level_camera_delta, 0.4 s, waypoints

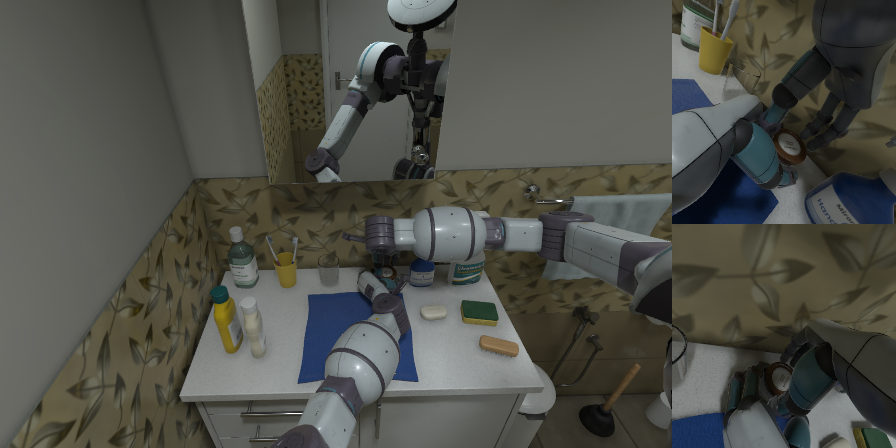R 131 760 862, 1 100 3, 45 -3 89, 67, tips 21 9 153, 30 95 155, 5 98 154. L 134 801 861, 48 46 74, 84 0 -54, 56, tips 21 -19 153, 30 -95 155, 6 -97 155. Camera 831, -2 56 83, 100 3 0

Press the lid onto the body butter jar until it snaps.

R500486498500500500489t500510500i500494500m501501500 L500500500500500500485t500492499i500506499m500503499
